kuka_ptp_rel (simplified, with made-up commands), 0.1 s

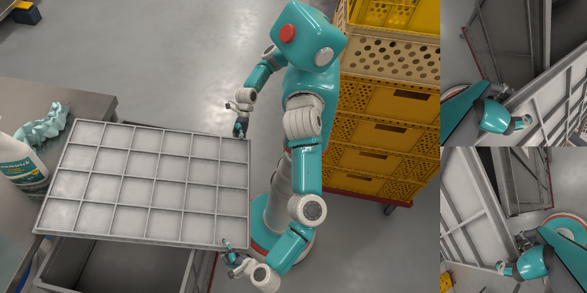R joints 41 42 -78 118 -111 36 -57, 220 53 826, -29 96 -4, 32 6 -94, 24, tips 10 12 82, 14 46 83, 3 46 83, -8 46 80, -19 49 72. L joints 154 130 -139 49 123 -83 51, 195 423 824, 70 -71 9, -27 -15 95, 25, tips 10 -12 82, 14 -46 83, 3 -46 83, -8 -46 80, -19 -49 72. Torso joints 325. Camera 124 764 1772, 13 -58 -81, -97 -22 0

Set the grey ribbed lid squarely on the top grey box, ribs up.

R: GRIP(14.1)
R: SET_thumb({thumb_x 0.0, thumb_y 1.9, thumb_z 0.0})
R: SET_index({index_x 0.0, index_y -1.8, index_z 0.0})
R: SET_middle({middle_x 0.0, middle_y -1.5, middle_z 0.0})
R: SET_ring({ring_x 0.0, ring_y -1.3, ring_z 0.0})
R: SET_little({little_x 0.0, little_y -3.0, little_z 0.2})
L: GRIP(14.8)
L: SET_thumb({thumb_x 0.0, thumb_y -1.9, thumb_z 0.0})
L: SET_index({index_x 0.0, index_y 1.8, index_z 0.0})
L: SET_middle({middle_x 0.0, middle_y 1.4, middle_z 0.0})
L: SET_ring({ring_x 0.0, ring_y 1.3, ring_z 0.0})
L: SET_little({little_x 0.0, little_y 3.0, little_z 0.2})
